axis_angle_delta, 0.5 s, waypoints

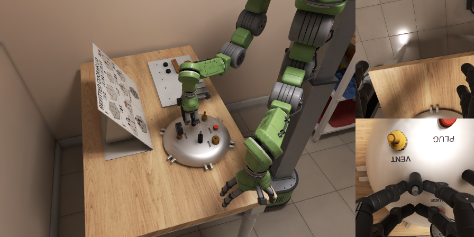R 461 116 861, 0 0 -100, -10 99 0, 17, tips 18 -15 146, 18 17 146, -18 7 143, -18 -8 143. L 356 552 938, 0 -1 -100, 100 -8 0, 126, tips 18 74 147, 18 -74 147, -18 -74 147, -18 74 147. Base. Camera 613 937 1730, -8 -69 -72, -99 15 -3

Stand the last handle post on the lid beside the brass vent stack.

right position: 0.0 0.0 -0.8; rotation: 0.86 -0.51 -0.02 0.3; gripper: 0.3; thumb: 0.0 0.2 0.0; index: 0.0 -0.3 0.0; middle: 0.0 0.0 0.0; ring: 0.0 0.0 0.0
left position: 0.0 0.0 0.0; rotation: 0.22 0.02 -0.98 0.9
base: 0.0 0.0 0.0
